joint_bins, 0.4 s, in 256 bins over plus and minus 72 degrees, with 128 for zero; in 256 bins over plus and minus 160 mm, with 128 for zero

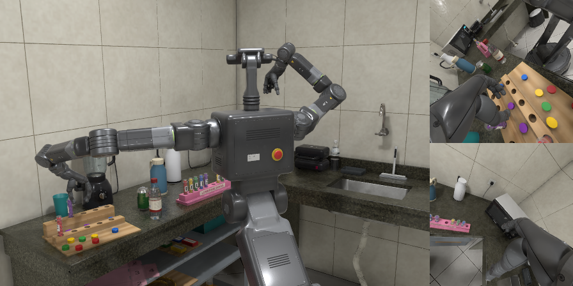R joints 126 64 -72 102 -88 106 -142, 390 -326 540, 0 0 -100, 100 0 0, 96, tips 15 -12 123, 21 106 124, 4 106 125, -13 107 122, -28 104 102. L joints 97 88 -115 55 135 -90 -116, 284 632 151, 1 0 -100, -23 97 0, 34, tips 15 -23 124, 24 -71 126, 6 -71 125, -10 -40 66, -22 -39 60. Torso joints 331. Base. Camera -1345 732 681, 90 -39 -19, -40 -92 -1

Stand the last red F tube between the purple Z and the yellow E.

128 129 128 127 128 127 127 255 128 128 128 128 128 128 128 128 128 128 128 128 128 128 128 129 128 129 130 127 128 130 89 128 128 128 128 128 128 128 128 128 128 128 128 128 128 128 128 94 189 128
